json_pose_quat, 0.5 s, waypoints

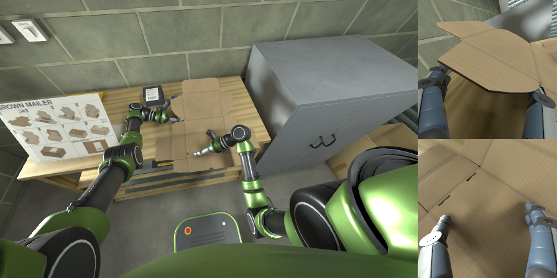R 510 -60 20, 55 44 -72, 67 -74 6, 126, tips 0 -75 145, 12 74 147, -12 76 146. L 739 47 78, 40 -92 -6, -85 -34 -40, 126, tips 0 76 145, 12 -74 147, -12 -74 147. Base. Head -10 57. Camera 103 -11 694, 54 -9 -84, -17 -99 0
{"right": {"position": [0.510, -0.060, 0.020], "rotation": [0.109, -0.860, -0.344, -0.361], "gripper": 0.126, "thumb": [0.000, -0.075, 0.145], "index": [0.012, 0.074, 0.147], "middle": [-0.012, 0.076, 0.146]}, "left": {"position": [0.739, 0.047, 0.078], "rotation": [0.253, 0.514, -0.513, 0.639], "gripper": 0.126, "thumb": [0.000, 0.076, 0.145], "index": [0.012, -0.074, 0.147], "middle": [-0.012, -0.074, 0.147]}, "base": [0.000, 0.000, 0.000], "head": [-0.171, 0.989]}

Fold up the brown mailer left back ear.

{"right": {"position": [0.510, -0.061, 0.013], "rotation": [0.117, -0.864, -0.339, -0.354], "middle": [-0.012, 0.072, 0.147]}, "left": {"position": [0.704, 0.041, 0.124], "rotation": [0.188, 0.358, -0.585, 0.703], "thumb": [0.000, 0.075, 0.145]}}
